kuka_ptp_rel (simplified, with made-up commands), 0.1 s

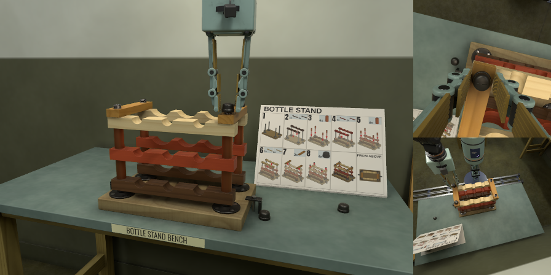R joints 23 34 112 0 35 152, 675 -270 323, 0 0 -100, -9 100 0, 39. Torso joints 238. Base. Camera -90 -447 412, 93 28 -23, 29 -96 0

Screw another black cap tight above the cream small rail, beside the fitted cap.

PTP_REL {A1 -0.01, A2 0.00, A3 0.00, A4 -0.04, A5 0.00, A6 -8.56}
